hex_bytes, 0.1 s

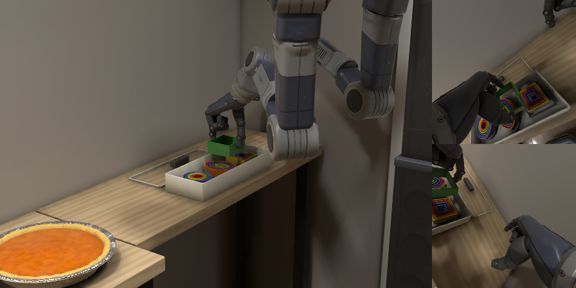R 114 496 1860, 1 100 7, -99 0 16, 52, tips 15 1 125, 15 92 125, 7 44 74, -10 40 66, -21 39 60. L 22 523 1656, 0 100 0, 81 0 -59, 42, tips 15 -8 124, 15 -85 125, 7 -45 63, -10 -42 56, -22 -42 51. Base. Camera 611, 0 31 95, 100 1 0

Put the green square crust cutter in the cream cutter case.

76F7ED80F7FD8198D976780080080080080080080080080080080080080080080087B8137FB800800800B86800800800800800800800800800800800800800800800800800800
